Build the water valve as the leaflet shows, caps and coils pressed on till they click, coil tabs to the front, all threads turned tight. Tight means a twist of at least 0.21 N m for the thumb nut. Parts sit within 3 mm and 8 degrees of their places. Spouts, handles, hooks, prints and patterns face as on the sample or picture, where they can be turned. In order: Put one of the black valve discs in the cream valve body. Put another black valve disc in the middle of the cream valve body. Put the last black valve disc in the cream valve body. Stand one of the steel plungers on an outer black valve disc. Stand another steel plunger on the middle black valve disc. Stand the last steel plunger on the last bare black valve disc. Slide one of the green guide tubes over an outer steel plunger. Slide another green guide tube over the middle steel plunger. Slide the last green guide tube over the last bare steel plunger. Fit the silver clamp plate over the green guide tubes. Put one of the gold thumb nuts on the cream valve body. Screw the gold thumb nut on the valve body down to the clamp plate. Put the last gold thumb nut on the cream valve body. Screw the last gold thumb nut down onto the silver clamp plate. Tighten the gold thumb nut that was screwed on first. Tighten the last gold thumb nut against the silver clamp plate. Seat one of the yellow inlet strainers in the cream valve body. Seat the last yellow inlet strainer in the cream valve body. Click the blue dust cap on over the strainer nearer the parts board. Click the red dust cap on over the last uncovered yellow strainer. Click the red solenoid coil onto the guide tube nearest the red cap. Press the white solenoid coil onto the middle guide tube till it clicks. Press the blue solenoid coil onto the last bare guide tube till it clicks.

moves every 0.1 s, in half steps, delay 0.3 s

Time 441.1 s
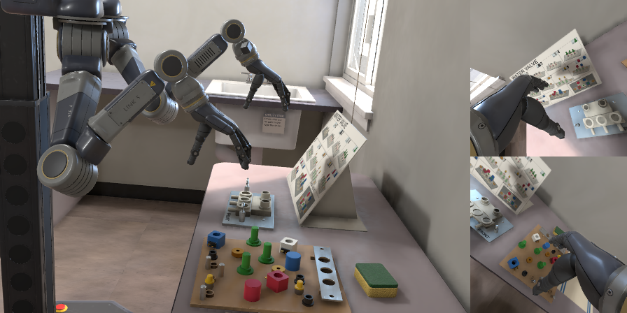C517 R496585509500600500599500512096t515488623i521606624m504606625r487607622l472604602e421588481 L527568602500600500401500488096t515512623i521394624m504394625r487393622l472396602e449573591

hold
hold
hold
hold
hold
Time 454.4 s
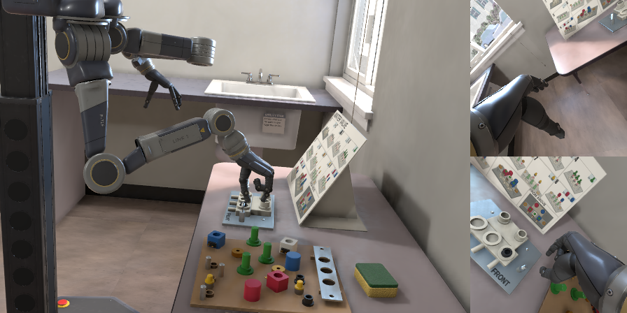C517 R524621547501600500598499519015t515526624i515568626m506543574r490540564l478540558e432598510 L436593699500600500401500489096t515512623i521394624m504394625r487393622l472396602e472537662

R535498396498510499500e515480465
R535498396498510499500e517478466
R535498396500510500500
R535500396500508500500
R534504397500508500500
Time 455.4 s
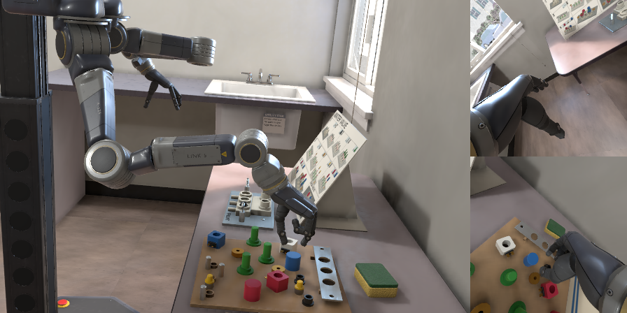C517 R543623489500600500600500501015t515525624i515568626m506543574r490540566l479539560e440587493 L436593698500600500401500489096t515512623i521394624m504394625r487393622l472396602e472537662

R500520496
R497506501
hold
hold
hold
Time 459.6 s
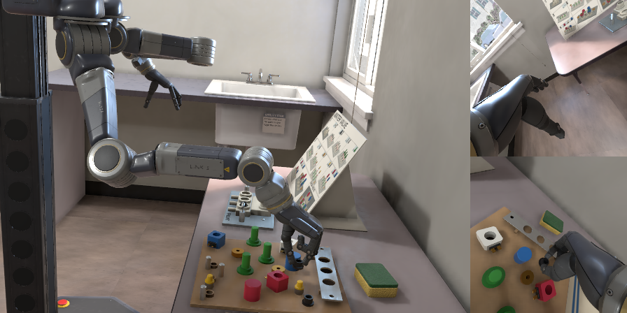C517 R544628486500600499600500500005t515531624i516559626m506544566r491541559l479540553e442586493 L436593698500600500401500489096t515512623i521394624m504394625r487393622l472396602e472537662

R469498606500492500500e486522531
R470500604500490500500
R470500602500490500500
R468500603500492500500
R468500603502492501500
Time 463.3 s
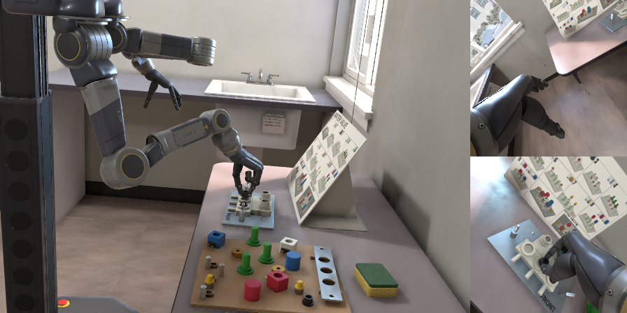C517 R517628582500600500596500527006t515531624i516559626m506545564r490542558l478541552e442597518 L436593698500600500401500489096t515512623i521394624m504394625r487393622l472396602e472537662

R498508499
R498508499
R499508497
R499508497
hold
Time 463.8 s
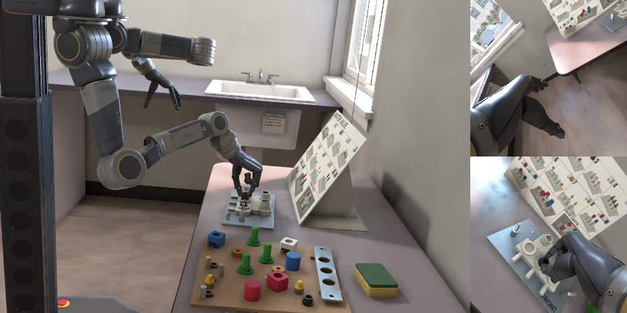C517 R517630582502600500596498527006t515531624i516559626m506545564r490542558l478541552e440598518 L436593698500600500401500489096t515512623i521394624m504394625r487393622l472396602e472537662

R498502499
R498500499
hold
hold
hold
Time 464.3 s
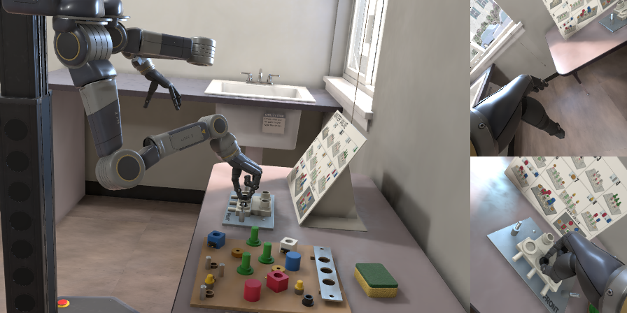C517 R517632582502600500596498527006t515531624i516559626m506545564r490542558l478541552e439598518 L436593698500600500401500489096t515512623i521394624m504394625r487393622l472396602e472537662

Rt501504499i501496499
R499498497t500499500i500499500
Rt500499500i500502500
Rt500498500i499503500
Rt500497500i499504500
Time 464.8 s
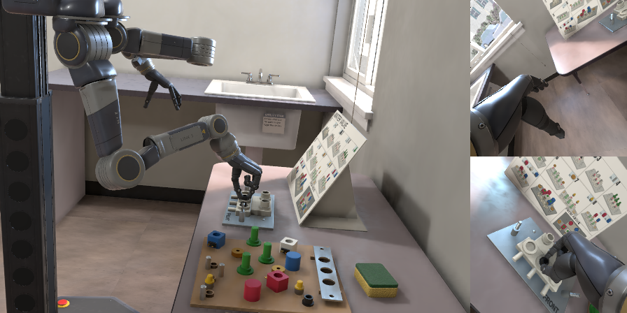C517 R517632582502600500596498527006t515531624i516560626m506545564r490542558l478541552e439598518 L436593698500600500401500489096t515512623i521394624m504394625r487393622l472396602e472537662

R498498499t500496500i499506500m500500502r500500502l500500502
Rt500499500i500504499m500499505r500499504
Rm500500504l500498505
R499496497m500499506r500500504
R499484491501502498500m500499505r500501503l500500503
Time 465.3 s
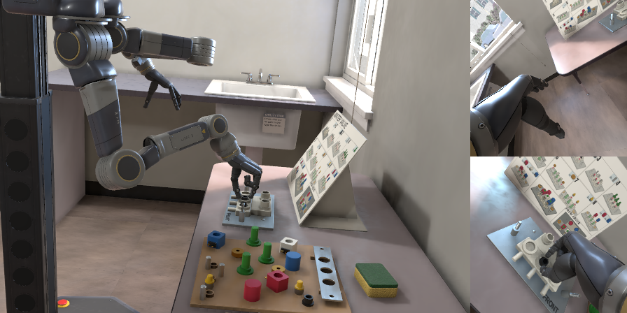C517 R517631582502600500596498527013t515527625i515565626m507545565r490542559l478541553e439598518 L436593698500600500401500489096t515512623i521394624m504394625r487393622l472396602e472537662

R503472480500506500500t500498500i500502500r500500502l501500502
R510466455500514500500m500500502r500500502l501500502
R517466427502520501500e496498482
R521474410502522501500r500499501
R524480402500520500500r500499501
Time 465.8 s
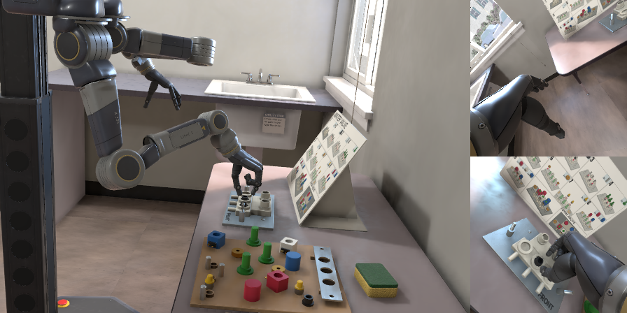C517 R518627579502600500597498523014t515526624i515568625m507543573r490541564l478539558e439598518 L436593699500600500401500489096t515512623i521394624m504394625r487393622l472396602e472537662

R523486400499516502500
R523490398499514502500
R525494398498512499500e491494478
R525496398498512499500e495492474
R525498398500512500500e498492476
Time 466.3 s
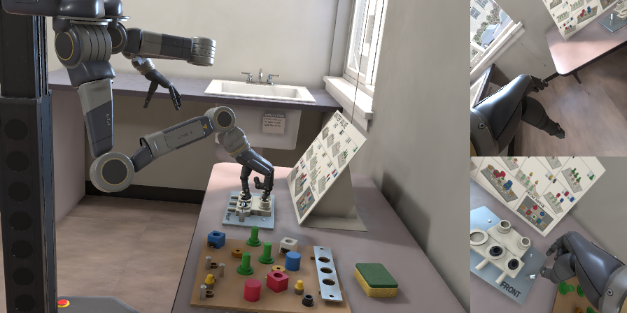C517 R524621554501600500600499505015t515526624i515568625m507543574r490540566l479539559e435598513 L436593698500600500401500489096t515512623i521394624m504394625r487393622l472396602e472537662

R525498398500514500500e503492475
R525498398500516500500e505490474
R523498400500516500500e509486476
R523500400500516500500e512484474
R525500398500514500500e515482471
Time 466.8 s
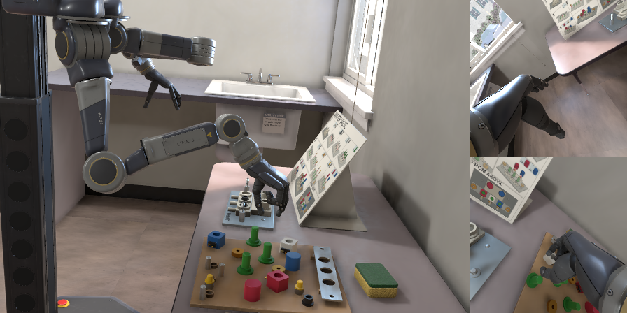C517 R531621525501600500600499492015t515526624i515568625m507543574r490540566l479539559e434596507 L436593698500600500401500489096t515512623i521394624m504394625r487393622l472396602e472537662

R525500398500512500500e518480470
R524500400498512499500e518478470
R523504400498514499500e519476471
R523506400500514500500
R524510400501516498500
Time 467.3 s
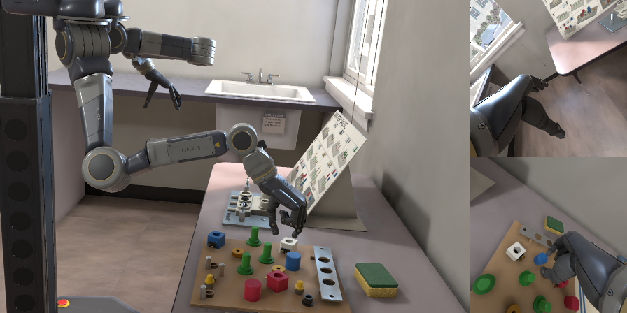C517 R539621497500600500598500479015t515526624i515568625m507543574r490540566l479539559e437592499 L436593698500600500401500489096t515512623i521394624m504394625r487393622l472396602e472537662

R526516403499518497500
R522526412498522499500
R517534425500522500500
R511534453500516500500
R504530478
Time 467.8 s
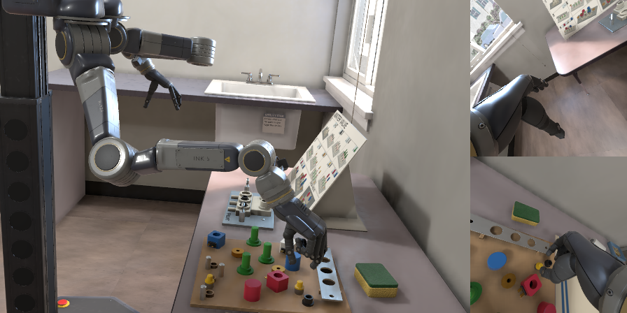C517 R546625470501600500593500464015t515526624i515568625m507543574r490540566l479539559e443585492 L436593698500600500401500489096t515512623i521394624m504394625r487393622l472396602e472537662

R500518494
hold
hold
hold
hold
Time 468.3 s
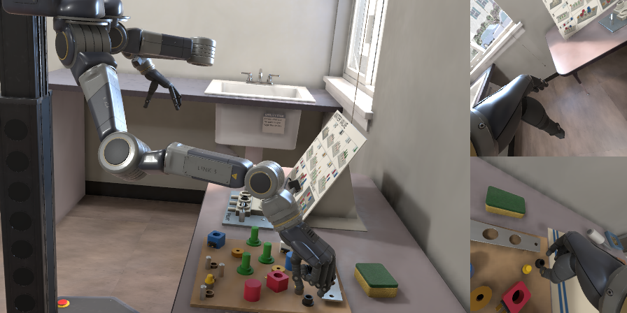C517 R548632460500600501590500456015t515526624i515568625m507543574r490540566l479539559e448581491 L436593698500600500401500489096t515512623i521394624m504394625r487393622l472396602e472537662

R497498501
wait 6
R499498504
hold
R497498501
hold
hold
hold
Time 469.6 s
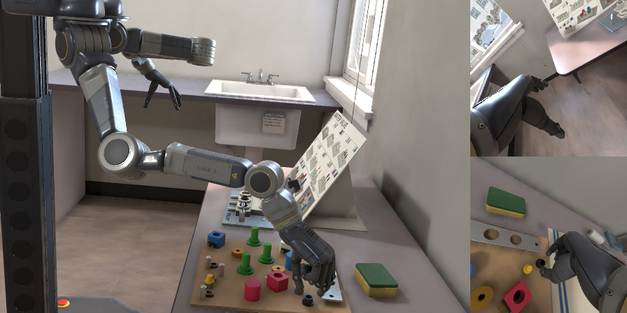C517 R548632461500600500590500456015t515526624i515568625m507543574r490540566l479539559e448581491 L436593698500600500401500489096t515512623i521394624m504394625r487393622l472396602e472537662

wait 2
R497506501
R497516501
R499520502
R499516502
R497508501
R497502501
hold
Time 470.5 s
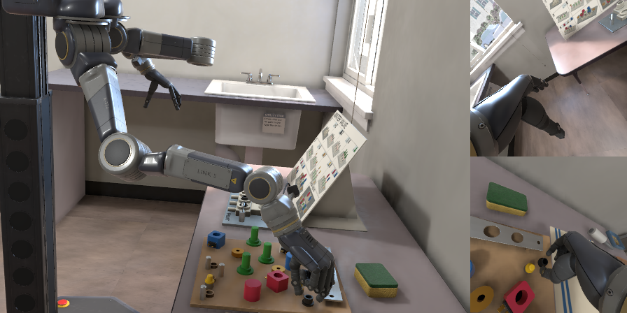C517 R548636461500600500590500456015t515526624i515568625m507543574r490540566l479539559e448582492 L436593698500600500401500489096t515512623i521394624m504394625r487393622l472396602e472537662

Rt500505500i500497500
Ri500496500
Rt500505500i500496500
Rt500505500i500496500
Rt500504500i500496500
Rt500505500i500496500
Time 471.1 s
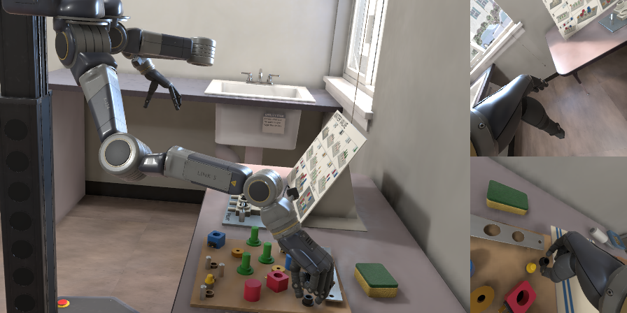C517 R548637461500600500590500456011t515529624i515566625m507543574r490540566l479539559e448582492 L436593698500600500401500489096t515512623i521394624m504394625r487393622l472396602e472537662

Rt500501500i500499500
Rt501505498i501495498m500500499r500500499l500500499
Rt501507498i501493498m500500497r500500497l500500497
Rt501508498i501492498l501500497
Rm500500497r500500497
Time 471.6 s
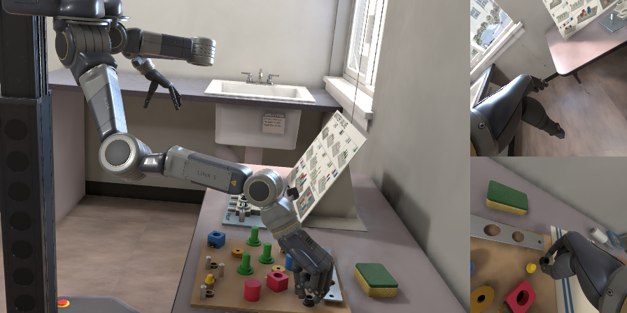C517 R548637461500600500590500456005t515533625i515563626m507543574r490540566l479539559e448582492 L436593698500600500401500489096t515512623i521394624m504394625r487393622l472396602e472537662

Rm500500497r500500497l501501498
Rm500500497l500500498
R497494501m500500497r500500497l500500498
R497480501m500500497r500501497l500500498e499494491
R497462503
R494442521500496500500m500501498l500501499
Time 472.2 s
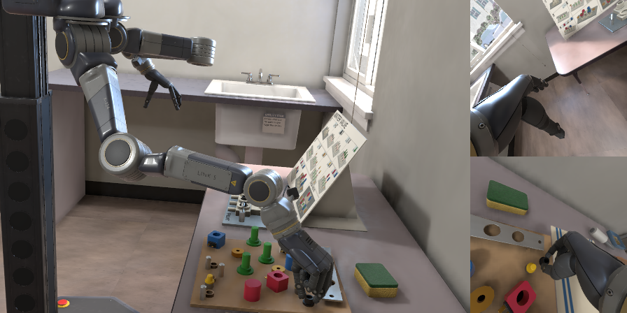C517 R548637461500600500590500456004t515534625i515562625m507544569r490540561l479540555e448582492 L436593698500600500401500489096t515512623i521394624m504394625r487393622l472396602e472537662

R487434546500490500500
R481454574500486500500r500501499l500501499
R476480593500484500500
R473496605500482500500e474528524
R475498608500484500500e476526523
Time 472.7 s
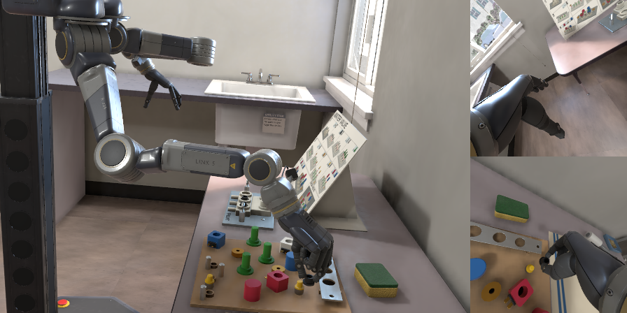C517 R547625466500600500591500459004t515534625i515562625m507545565r490541558l478540553e446583491 L436593698500600500401500489096t515512623i521394624m504394625r487393622l472396602e472537662

R473498605500484500500
R473500605502484501500
R476500604501484503500
R476500604499484502500
R474500603500484500500
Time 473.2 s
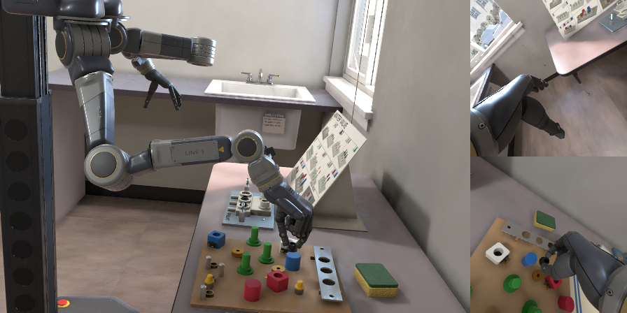C517 R540623494501600499596499473004t515534625i515562625m507545565r490542557l478541552e438591498 L436593698500600500401500489096t515512623i521394624m504394625r487393622l472396602e472537662

R474500603502484501500e495510519
R474498603502484501500e500506517
R474498603500484500500e503506520
R473500605500484500500e508504520
R476500604500484500500
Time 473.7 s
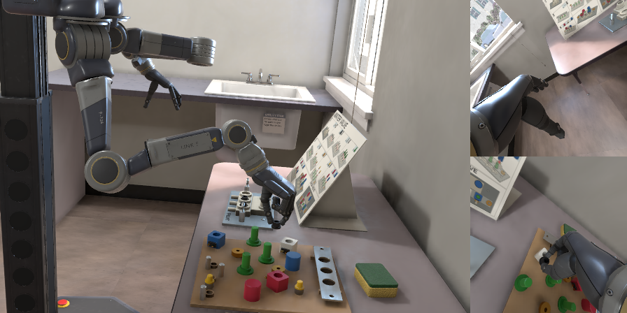C517 R534623523500600500599500488004t515534625i515562625m507545565r490542557l478541552e435596506 L436593698500600500401500489096t515512623i521394624m504394625r487393622l472396602e472537662

R476500604502484501500
R474500603502484501500
R474498603500484500500
R474498603500484500500e534492517
R474500603500484500500e540488519
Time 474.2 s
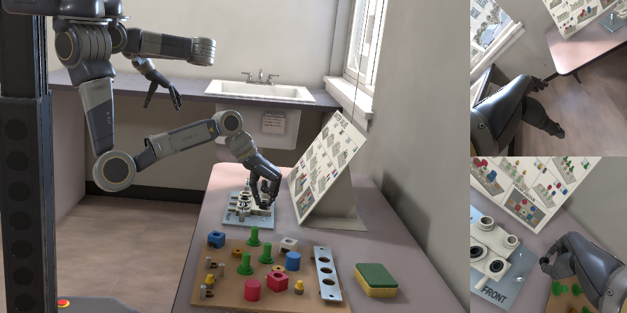C517 R527623552500600500600500504004t515534625i515562625m507545565r490542557l478541552e438597512 L436593698500600500401500489096t515512623i521394624m504394625r487393622l472396602e472537662

R475500602502484501500e540486525
R477504596503484499500e536488529
R479512586501486498500e532490529
R485520558500490500500
R491524529502494501500
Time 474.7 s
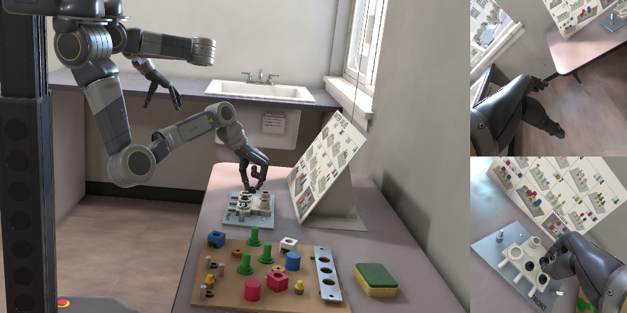C517 R521623581500600500598500519004t515534625i515562625m507545565r490542557l478541552e447594518 L436593698500600500401500489096t515512623i521394624m504394625r487393622l472396602e472537662

R497516507
R498504499
hold
hold
hold
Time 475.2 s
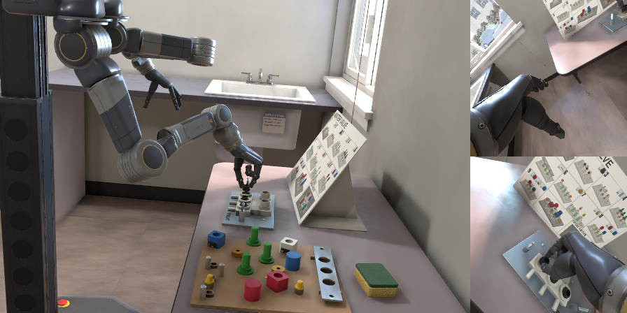C517 R518628595500600500596500527004t515534625i515562625m507545565r490542557l478541552e451593523 L436593699500600500401500489096t515512623i521394624m504394625r487393622l472396602e472537662

hold
hold
hold
hold
R497500497
R498500495
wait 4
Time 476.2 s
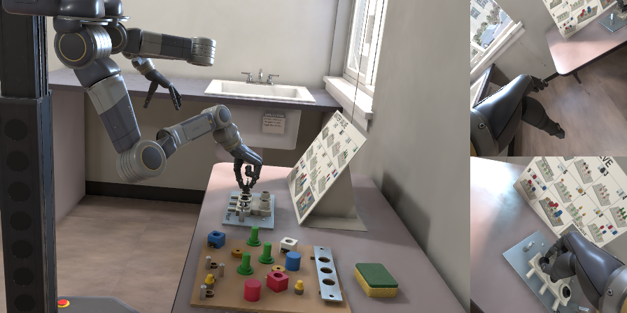C517 R518628595500600500596500527004t515534625i515562625m507545565r490542557l478541552e450594522 L436593699500600500401500489096t515512623i521394624m504394625r487393622l472396602e472537662

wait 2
R498500499499500497500
R498502499500500496500
R496506499
R497506497
R499506497
R498508499
R498508499
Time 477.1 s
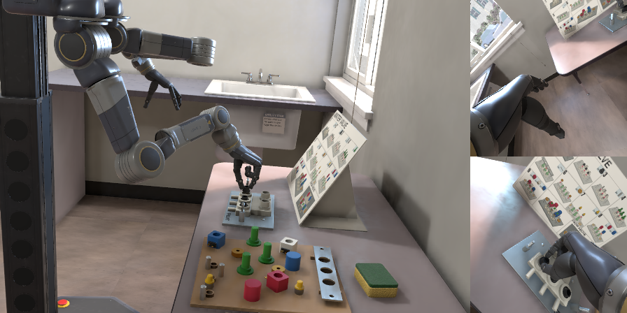C517 R517629595502600500596498527004t515534625i515562625m507545565r490542557l478541552e449594522 L436593699500600500401500489096t515512623i521394624m504394625r487393622l472396602e472537662

R498506499
R499504497
hold
R498500499
R498500499
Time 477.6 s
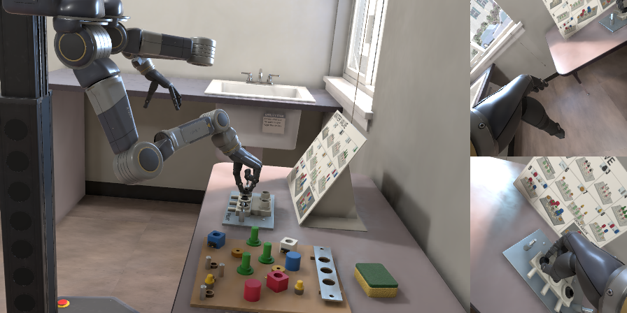C517 R517631595502600500596498527004t515534625i515562625m507545565r490542557l478541552e449595522 L436593699500600500401500489096t515512623i521394624m504394625r487393622l472396602e472537662

hold
hold
R499498497t500504499i501496499
Rt499500500i500499500
Rt500498500i500502500
R498498499t500497500i499503500
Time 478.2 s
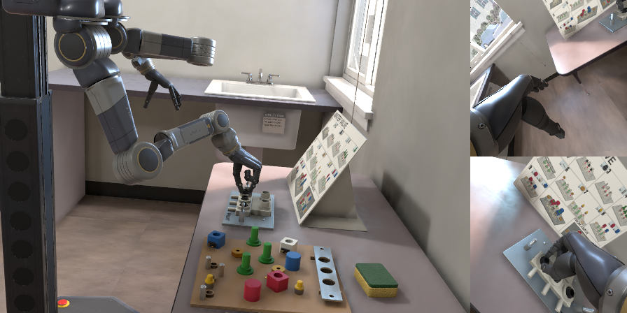C517 R517632595502600500596498527004t515534625i515562625m507545565r490542557l478541552e448595522 L436593699500600500401500489096t515512623i521394624m504394625r487393622l472396602e472537662

Rt501496500i500504500
Rt501496500m500500501r500500501l500500501
Rt500497500i500501500m500499505r500500503l501498503
R499496497m500500504r500499504
R498484489m499501504l501498503
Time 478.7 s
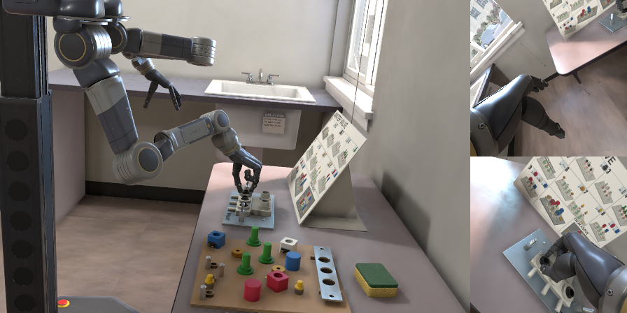C517 R517631595502600500596498527011t515530625i515566626m507545565r490542558l478541552e448595522 L436593699500600500401500489096t515512623i521394624m504394625r487393622l472396602e472537662

R495470474500502500500m499501503r500500502l500499503
R489464449502504501500r500500502l500500502
R485466420m500500502l500500502
R483474402500504500500m500500502r500500502e437518468
R481482397r500500502l500500502e430518476
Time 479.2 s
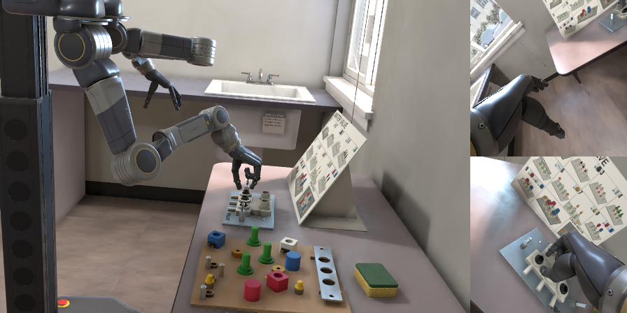C517 R517627591502600500597498526013t515528625i515567626m506545571r490541562l479538557e448595521 L436593699500600500401500489096t515512623i521394624m504394625r487393622l472396602e472537662

R480490394499502502500
R482494393499502502500m500499501r500500502l500501501
R482494393r500499501
R480496392498502499500m500499501
R480500392
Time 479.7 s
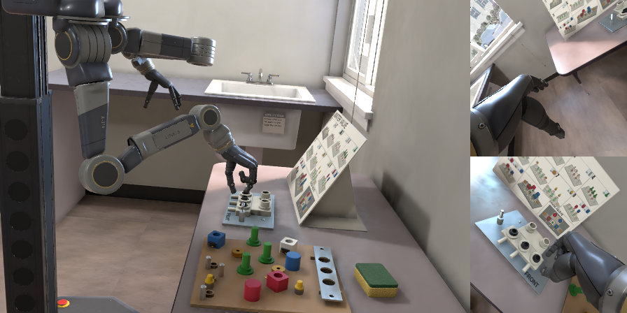C517 R512622564501600501597498523013t515527625i515566626m506545573r490541565l478538559e429601516 L436593698500600500401500489096t515512623i521394624m504394625r487393622l472396602e472537662

R480500394499502502500
R478500394499502502500
R478502394497502501500
R475504395497502501500
R473504394500502500500
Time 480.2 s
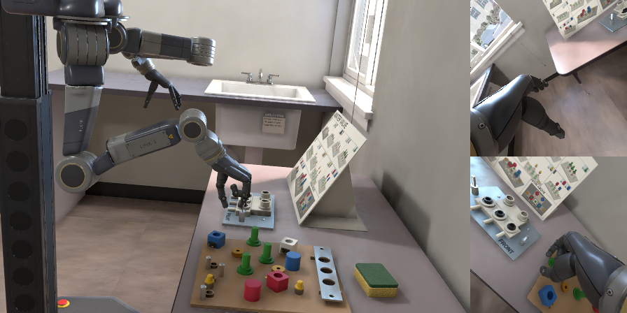C517 R507621535501600501598499521012t515527625i515566626m506543574r490540566l478539560e412604526 L436593698500600500401500489096t515512623i521394624m504394625r487393622l472396602e472537662

R472506393500502500500e500498478
R473510396499502502500
R473516402499504502500
R477520414
R484524441500504500500
